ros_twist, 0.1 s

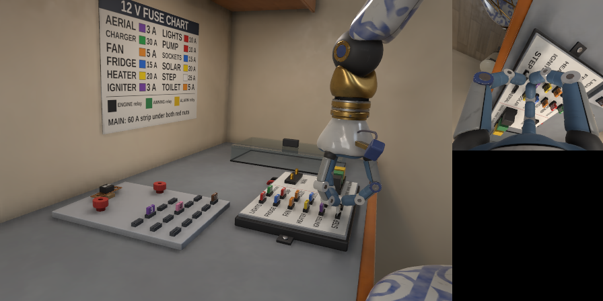R 333 -116 52, 0 0 -100, 97 26 0, 8, tips 0 -12 132, 12 4 132, -6 9 132. Base. Camera 145 435 254, 61 -76 -21, -77 -63 5

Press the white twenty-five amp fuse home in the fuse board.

twist: {linear: {x: 0.008, y: -0.013, z: -0.002}, angular: {x: 0.00, y: 0.00, z: 0.00}}
gripper: {position: 0.023}
thumb: {thumb_x: 0.000, thumb_y: 0.000, thumb_z: 0.000}
index: {index_x: -0.010, index_y: 0.008, index_z: -0.004}
middle: {middle_x: -0.011, middle_y: -0.015, middle_z: -0.001}
cmd_vel: {linear: {x: 0.000, y: 0.000}, angular: {z: 0.00}}
